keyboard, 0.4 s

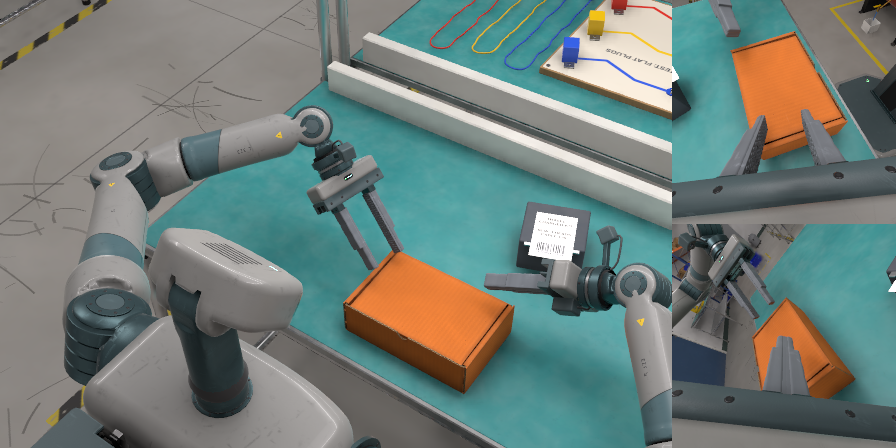R 202 1175 1027, -78 42 47, 57 78 25, 0. L 21 1198 1120, 45 72 -53, -76 -2 -66, 50. Base. Camera 1317, -4 71 71, 100 5 0

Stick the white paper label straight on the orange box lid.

R> d40 f15 w21 k6 e7 j13 L> d12 r8 w7 i2 q15 j2
